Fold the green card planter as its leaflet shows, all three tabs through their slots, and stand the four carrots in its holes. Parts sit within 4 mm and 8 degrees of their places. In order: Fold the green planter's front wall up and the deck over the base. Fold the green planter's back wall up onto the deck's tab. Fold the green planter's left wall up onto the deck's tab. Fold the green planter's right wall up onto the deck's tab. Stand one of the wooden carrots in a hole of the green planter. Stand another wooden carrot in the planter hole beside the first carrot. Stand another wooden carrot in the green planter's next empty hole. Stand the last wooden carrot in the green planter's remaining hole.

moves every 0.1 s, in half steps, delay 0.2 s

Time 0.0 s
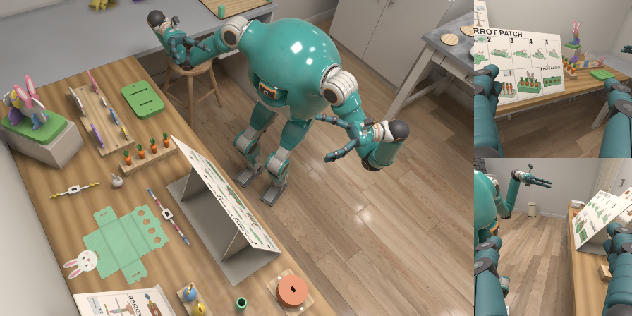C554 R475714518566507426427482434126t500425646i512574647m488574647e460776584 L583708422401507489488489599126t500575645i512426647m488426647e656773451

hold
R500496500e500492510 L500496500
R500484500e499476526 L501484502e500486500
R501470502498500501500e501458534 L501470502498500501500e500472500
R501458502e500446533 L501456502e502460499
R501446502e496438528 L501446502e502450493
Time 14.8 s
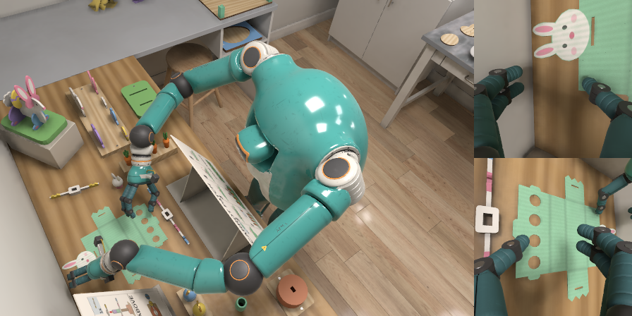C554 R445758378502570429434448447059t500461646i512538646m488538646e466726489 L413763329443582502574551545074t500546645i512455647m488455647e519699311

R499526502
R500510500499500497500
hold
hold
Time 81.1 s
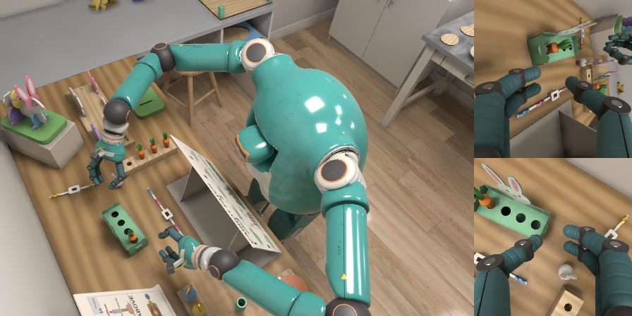C554 R419737391478586453407496535025t500478645i512521647m488521647e453695490 L467740346431557544478426563030t500524646i512477646m488477646e567678283

R553494592496506498500
R547496596495504498500
R538496601495504498500
R533498603495504498500
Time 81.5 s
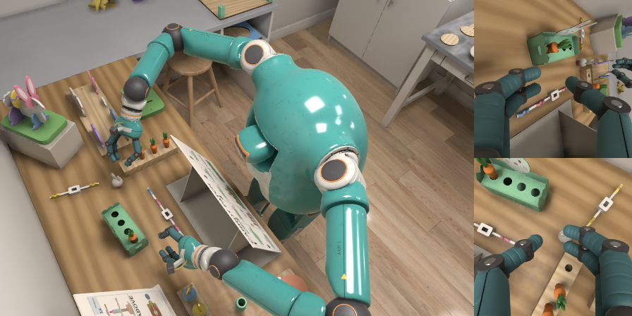C554 R429735412477584451408498539025t500478645i512521647m488521647e461691513 L467740346431557544478426563030t500524646i512477646m488477646e567678283

R529502601496504498500
R524510592498502499500
R511526553
R497540512
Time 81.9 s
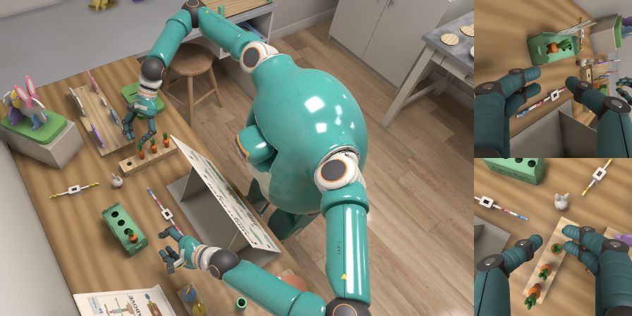C554 R436735434476582448409501542025t500478645i512521647m488521647e477679534 L467740346431557544478426563030t500524646i512477646m488477646e567678283

R494530495
hold
R500500500
hold
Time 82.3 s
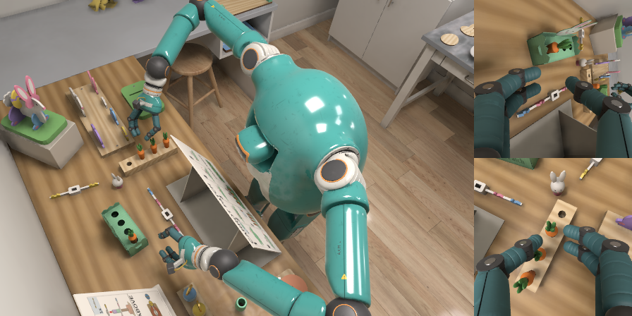C554 R437741440477582448409501542025t500478645i512521647m488521647e481677537 L467740346431557544478426563030t500524646i512477646m488477646e567678283

R499504497
R498514490
R497526481
R496530479497502501500
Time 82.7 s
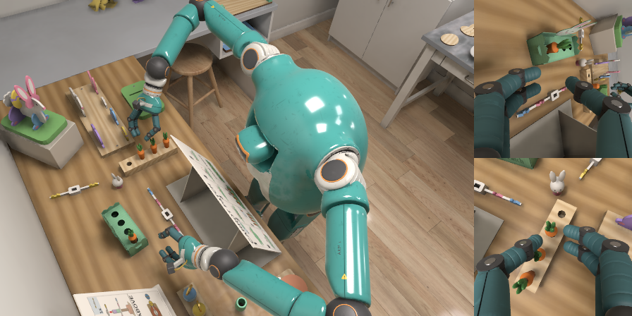C554 R437741440477582448409501542025t500478645i512521647m488521647e481677537 L467740346431557544478426563030t500524646i512477646m488477646e567678283

R496528480
R498524484
R499520488t500503500i500496500m500496500
R497512492t500504500i500495500m500495500
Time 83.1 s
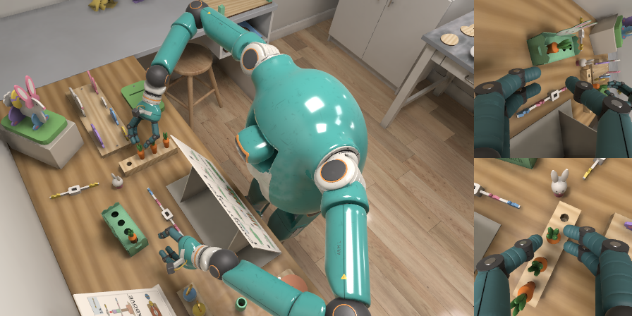C554 R437747436476581447410501543025t500478645i512521647m488521647e478684535 L467740346431557544478426563030t500524646i512477646m488477646e567678283

R498506495i500495500m500495500
Rt500504500i500495500m500495500
Rt500504500i500495500m500495500
Ri500495500m500495500
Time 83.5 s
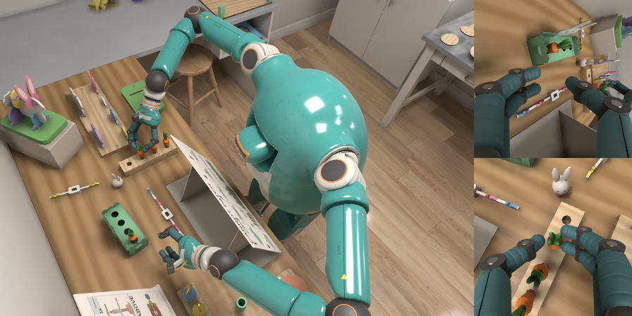C554 R436750434476581447410501543018t500482645i512517647m488517647e477688533 L467740346431557544478426563030t500524646i512477646m488477646e567678283

Rt500504501i500496500m500495500
Rt500501501
Rt500502499i500498499m500498499
hold
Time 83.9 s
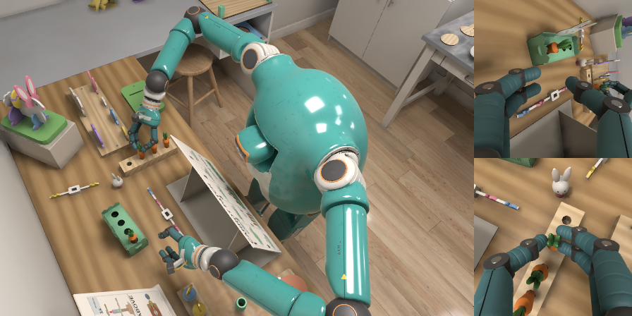C554 R436750434476581447410501543010t500485645i512512647m488512647e477688533 L467740346431557544478426563030t500524646i512477646m488477646e567678283

R500488500t500505498i500496499m500497499
R500474500
R500458500
R499446497e499464502
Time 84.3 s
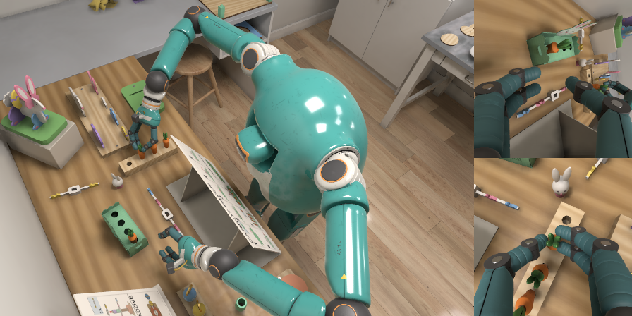C554 R436749434476581447410501543008t500486645i512511646m488511647e477688533 L467740346431557544478426563030t500524646i512477646m488477646e567678283

R494434480500498500500
R487434455
R479458425501496498500
R470484405500494500500
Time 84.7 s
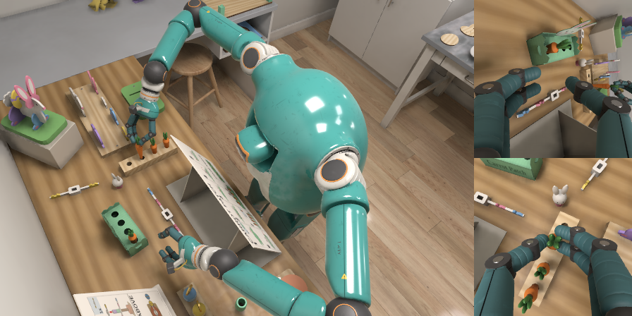C554 R436737432476581447410501543007t500486645i512510647m488511647e476682533 L467740346430557544478426563030t500524646i512477646m488477646e567678283

R465496398500494500500
R459496400500494500500
R454494402500494500500
R453494404499494502500
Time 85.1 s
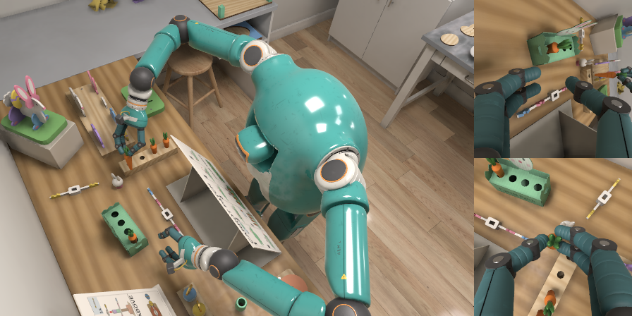C554 R430732414478582447408501539007t500486645i512510647m488511647e463690517 L467740346431557544478426563030t500524646i512477646m488477646e567678283

R467494402499494502500e467506404
R488496400500494500500e474500407
R523498405499496502500
R553502412499496502500
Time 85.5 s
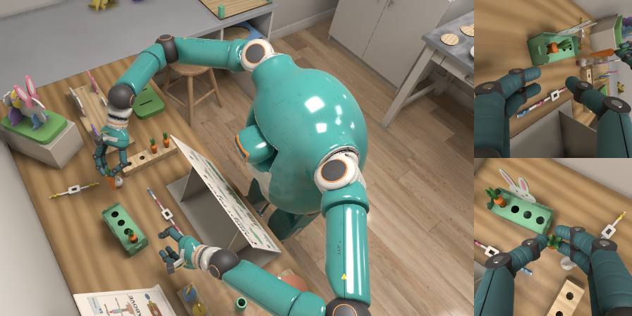C554 R421731393481582446406501535007t500487645i512510647m488511647e454694495 L467740346431557543478426563030t500524646i512477646m488477646e567678283

R565506420500496500500
R562508427499496502500
R546516442
R526520461
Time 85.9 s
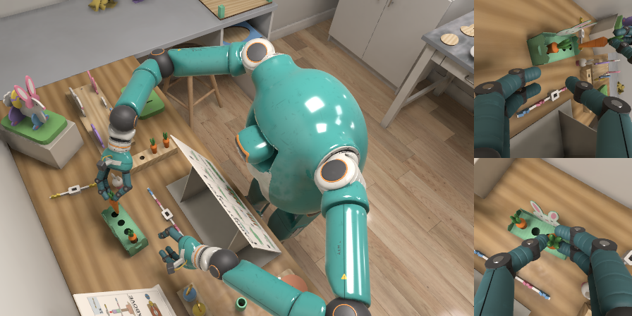C554 R430731373483582445405501531007t500487645i512510647m488511647e451695478 L467740346431557544478426563030t500524646i512477646m488477646e567678283

R511514481498500499500
R504506495
hold
R500500500
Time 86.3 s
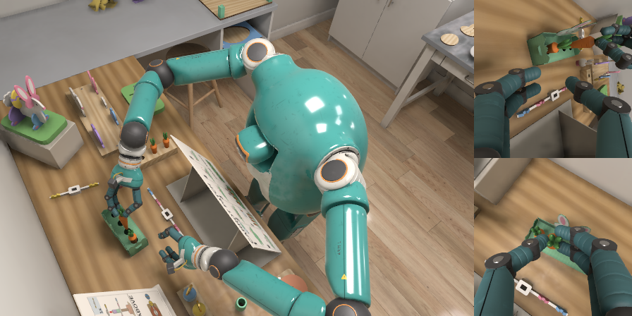C554 R437734364483581444405501530007t500487645i512510647m488511647e452698470 L467740346431557544478426563030t500524646i512477646m488477646e567678283

R498502499502500501500
R498510495508500501500
R500518491514500502500e498484471
R500522489518500504500
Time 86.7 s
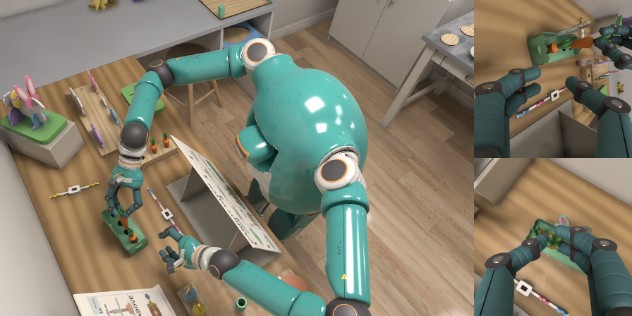C554 R437735364483581445405501530007t500487645i512510647m488511647e452698470 L467740346431557544478426563030t500524646i512477646m488477646e567678283

R500524491518500504500
R500532496
R499538497504500502500
R498540499
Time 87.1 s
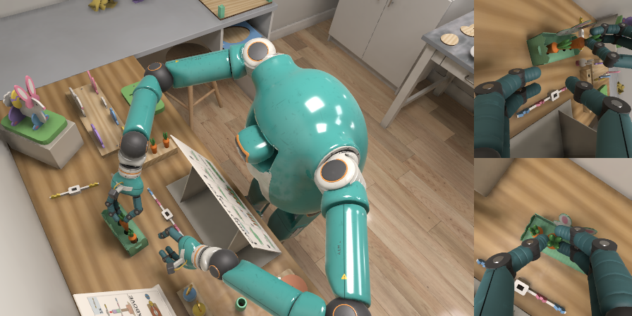C554 R436739362481587455405495530007t500487645i512510647m488511647e452696463 L467740346431557544478426563030t500524646i512477646m488477646e567678283

R500536500
R500530500
R500524500
R500516500
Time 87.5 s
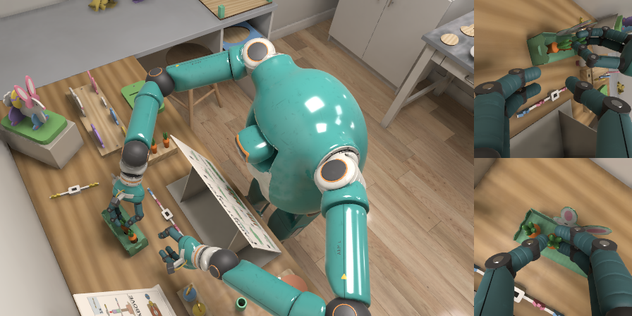C554 R436747362481588456405494530007t500487645i512510647m488511647e453700462 L467740346431557544478426563030t500524646i512477646m488477646e567678283

R500512500t500503499i500498499
Rt500501500i500499500m500499500
Rt500499500i500501500m500501500
Rt500497500i500503500m500503500
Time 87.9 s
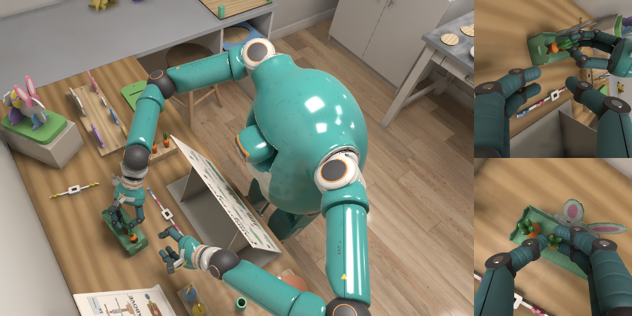C554 R436751362481588456405494530007t500487645i512510647m488511647e454702462 L467740346431557544478426563030t500524646i512477646m488477646e567678283

Rt500496500i500504500m500504500
Rt500495500i500505500m500505500
Rt500496500i500507500m500506500
hold
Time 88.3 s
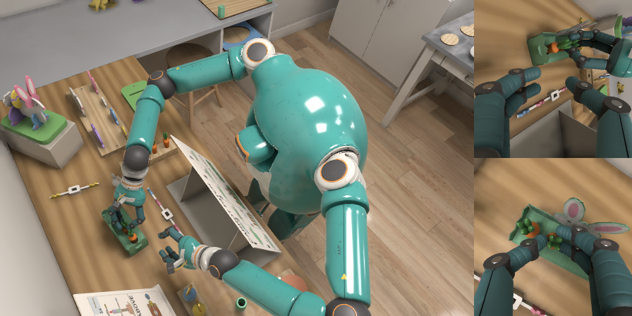C554 R436752362481588456405494530011t500484645i512512647m488513647e454702462 L467740346431557544478426563030t500524646i512477646m488477646e567678283

hold
hold
hold
hold
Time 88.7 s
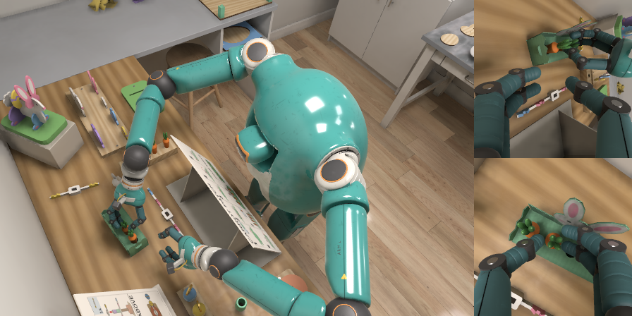C554 R436752362481588456405494530021t500480645i512519647m488519647e454702462 L467740346431557544478426563030t500524646i512477646m488477646e567678283

R503486508t500498500i500502500m500502500
R505470518
R496458533t500498500
R482456549
R459462563498498499500e490472561
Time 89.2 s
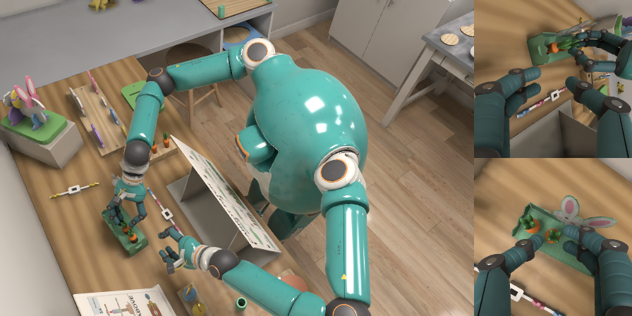C554 R437747364481588456405494530024t500479645i512521647m488520647e453701464 L467740346431557544478426563030t500524646i512477646m488477646e567678283

R437472572496498498500
R425476578495498498500
R433480581495498498500
R461482590496498498500
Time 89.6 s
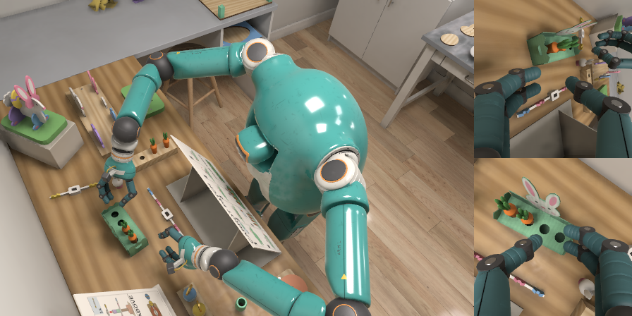C554 R426740378481587454404495529026t500478645i512521647m488521647e451696476 L467740346431557544478426563030t500524646i512477646m488477646e567678283

R496484597496496498500
R528488598496496498500
R549492595496498498500e537480607
R557494594495498498500e546472606
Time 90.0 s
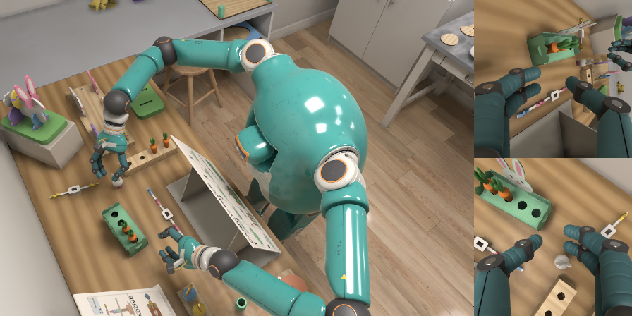C554 R421736398484585451404497527026t500478645i512521647m488521647e454694494 L467740346431557544478426563030t500524646i512477646m488477646e567678283

R555496593495498498500
R550500597496496498500
R545500599496496498500
R543498599495498498500
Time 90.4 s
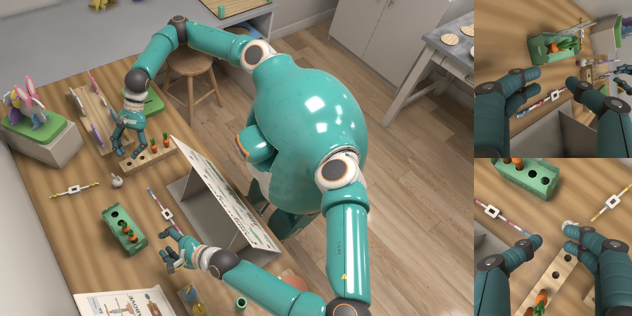C554 R432735419485584447403499526026t500478645i512521647m488521647e464688517 L467740346431557544478426563030t500524646i512477646m488477646e567678283

R542500600496498498500
R542504600496496498500
R538510590
R523526550
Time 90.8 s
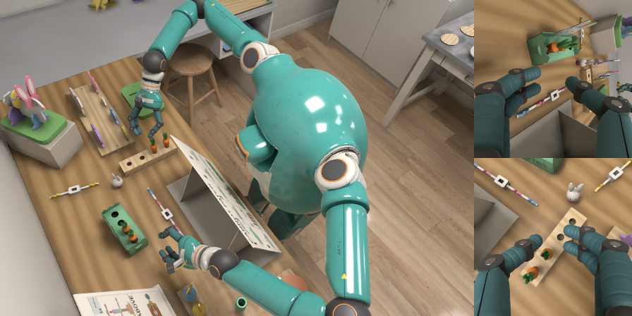C554 R442734440487582444403500524026t500478645i512521647m488521647e481675537 L467740346431557544478426563030t500524646i512477646m488477646e567678283

R507538508
R499530493
hold
R500500500
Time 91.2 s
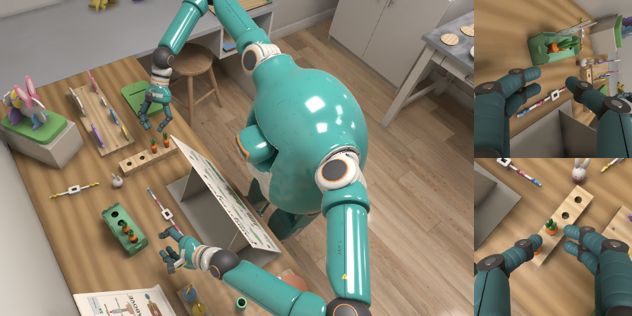C554 R447740448488581443403501523026t500478645i512521647m488521647e490664541 L467740346431557544478426563030t500524646i512477646m488477646e567678283

hold
hold
hold
R500514489
R502528477
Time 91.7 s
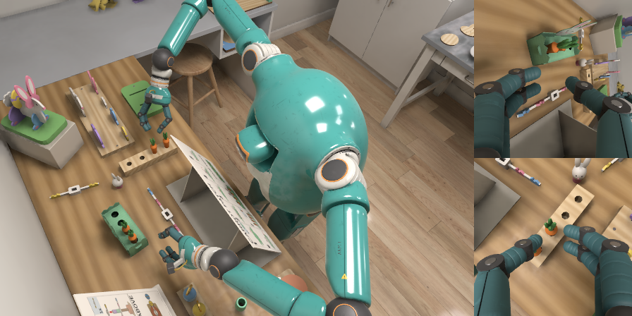C554 R446741448488582444403501523026t500478645i512521647m488521647e489665541 L467740346431557544478426563030t500524646i512477646m488477646e567678283

R501532474
R499528478
R499524482
R500520485t500504500i500495500m500495500
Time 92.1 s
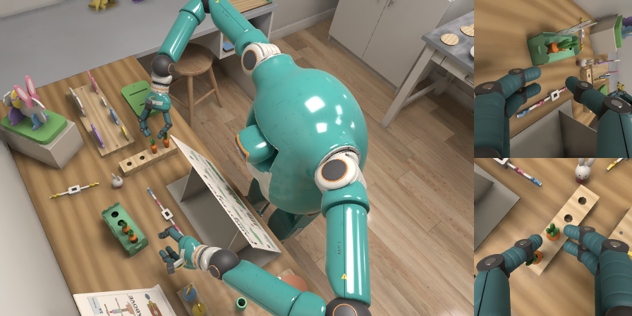C554 R446745445488582444403501523026t500478645i512521647m488521647e486673540 L467740346431557544478426563030t500524646i512477646m488477646e567678283

R500512491t500505500i500494500m500494500
R500506496t500505500i500494500m500494500
Rt500505500i500494500m500494500
Rt500505500i500494500m500494500
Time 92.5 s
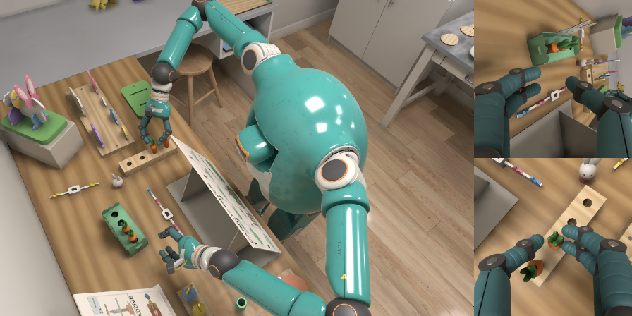C554 R446749441488582443403501523019t500481645i512518647m488517647e483679539 L467740346431557544478426563030t500524646i512477646m488477646e567678283

Rt500505500i500495500
Rt500501499i500498499m500498499
Rt500503498i500498498m500497498
hold
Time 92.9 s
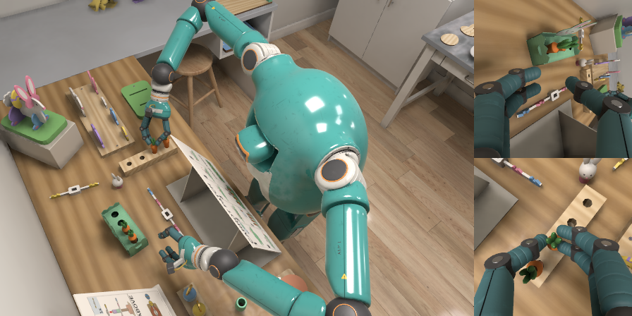C554 R446750441488582444403501523009t500486646i512512647m488512647e483679539 L467740346431557544478426563030t500524646i512477646m488477646e567678283

Rt500504499i500497499m500496499
hold
hold
R500498500
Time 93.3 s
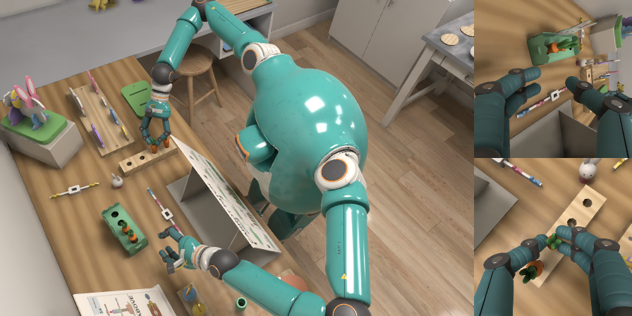C554 R446750441488582444403501523008t500486645i512511646m488512647e483679539 L467740346431557544478426563030t500524646i512477646m488477646e567678283

hold
hold
hold
R500488500
R500472500
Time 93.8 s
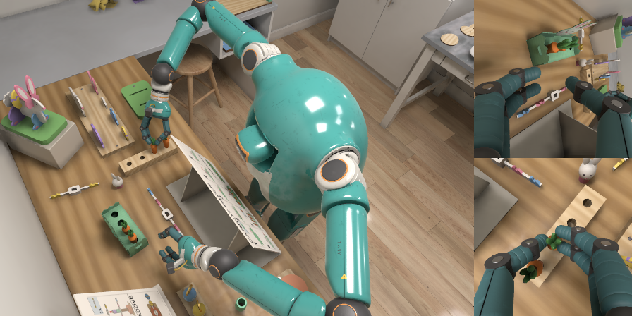C554 R446749441488582444403501523008t500486645i512511646m488511647e483679539 L467740346431557544478426563030t500524646i512477646m488477646e567678283

R500458500
R499446497
R488436479e492478494
R475434458
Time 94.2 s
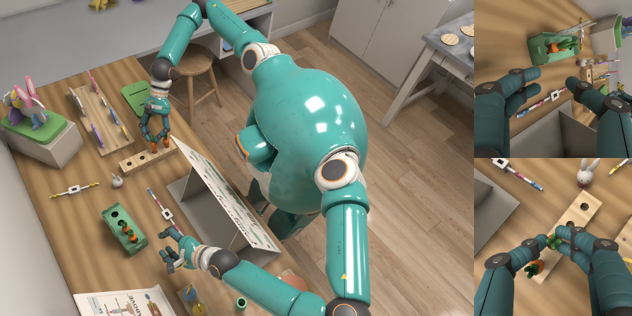C554 R446744441487582444403501523008t500486645i512511646m488511647e484675539 L467740346431557544478426563030t500524646i512477646m488477646e567678283

R461458432500502500500
R452486412500504500500
R447500404
R447498404500504500500
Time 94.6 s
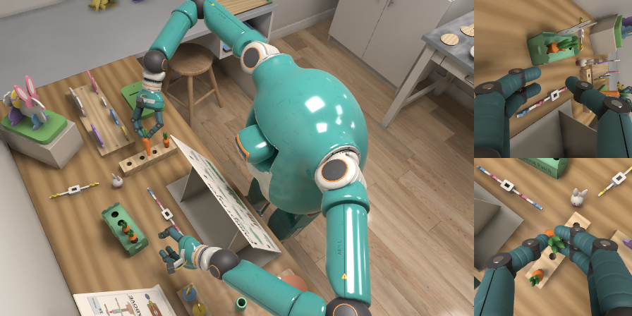C554 R441732433487582444403501524005t500487645i512510646m488510647e478677534 L467740346431557543478426563030t500524646i512477646m488477646e567678283

R449496404
R449494404499504502500
R449494404499504502500
R454494402499504502500
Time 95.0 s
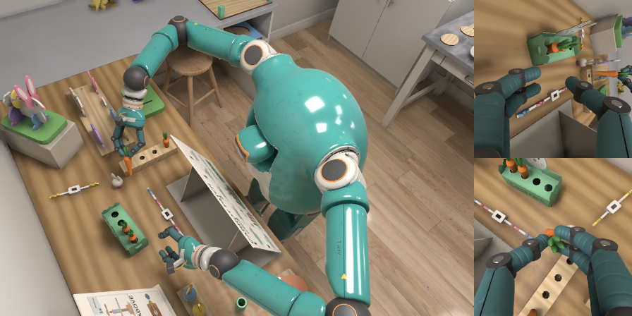C554 R430732412486582444403501526005t500487645i512510646m488510647e462690515 L467740346431557543478426563030t500524646i512477646m488477646e567678283

R475496401e467504404
R501498400499504502500e475502410
R532504409e484506423
R551508422e493508438
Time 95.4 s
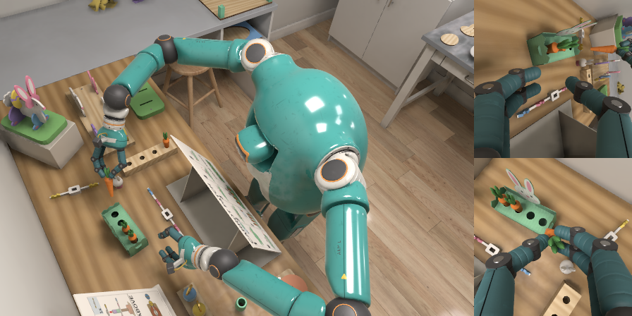C554 R421730391485582444404501528005t500487645i512510646m488510647e453693493 L467740346431557543478426563030t500524646i512477646m488477646e567678283

R544518441i500498499
R527522460
R514516480
Ri500499500
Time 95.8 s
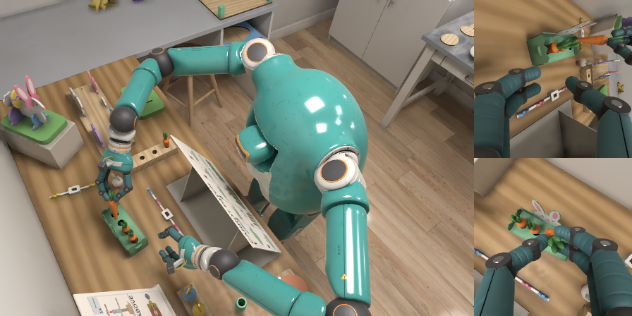C554 R429732374484582445404501529005t500487645i512510646m488510647e451695479 L467740346431557544478426563030t500524646i512477646m488477646e567678283

hold
hold
R499472493512502499500
R499448487522502499500
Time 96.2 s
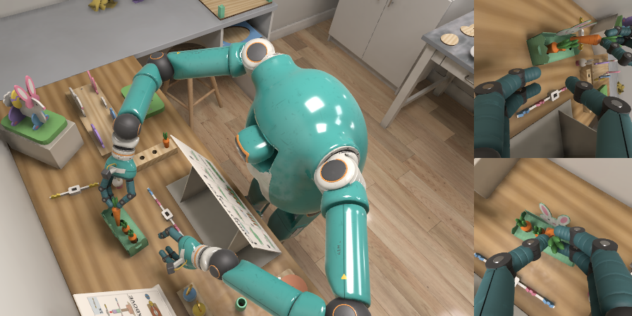C554 R431734371483581444404501529005t500487645i512509646m488510647e451696477 L467740346431557544478426563030t500524646i512477646m488477646e567678283

R499446497526500501500
R498468514528500502500
R497496516528500502500
R499522508528500502500
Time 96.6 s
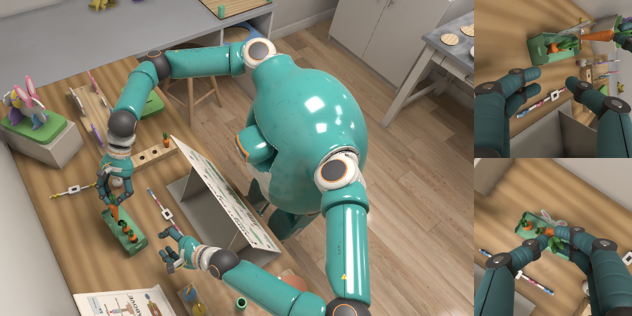C554 R431727370483588455405497530005t500487645i512509646m488510647e450688469 L467740345431557544478426563030t500524646i512477646m488477646e567678283

R500538496526500501500
R499540487522500499500
R500538485520500500500
R501532487517500501500
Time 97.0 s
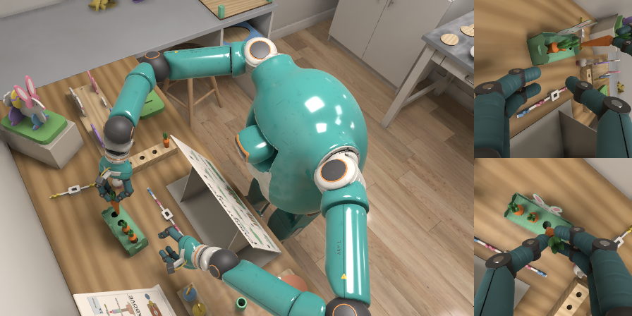C554 R430730372482595474405490528005t500487645i512509646m488510647e450684461 L467740346431557544478426563030t500524646i512477646m488477646e567678283

R501516492
hold
hold
R498518495499500502500
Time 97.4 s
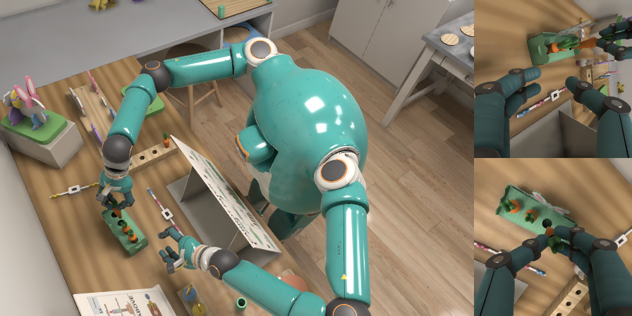C554 R430736370483597485404487527005t500487645i512509646m488510647e452685452 L467740346431557544478426563030t500524646i512477646m488477646e567678283

R497538488501500503500
R500546491e505516489
R500542496
R500538500
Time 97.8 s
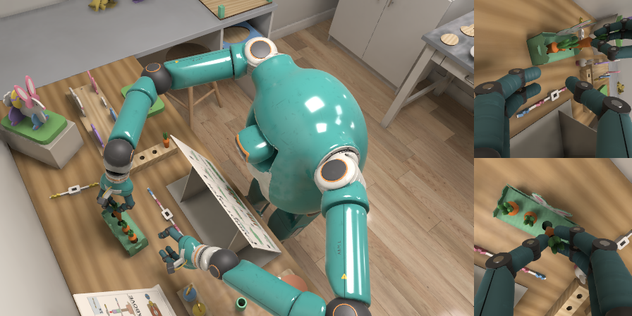C554 R430740369482597485405486527005t500487645i512509646m488510647e453687451 L467740346431557544478426563030t500524646i512477646m488477646e567678283

R500538500
R498530499
R501524498
R501516498
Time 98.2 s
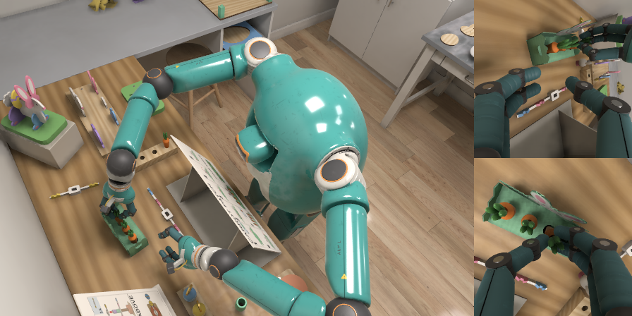C554 R430749368481597486405486527005t500487645i512509646m488510647e454691450 L467740346431557544478426563030t500524646i512477646m488477646e567678283

R500510500m500499500
Rt500501500
Rt500499500i500501500m500501500
R500500500t500497500i500503500m500503500
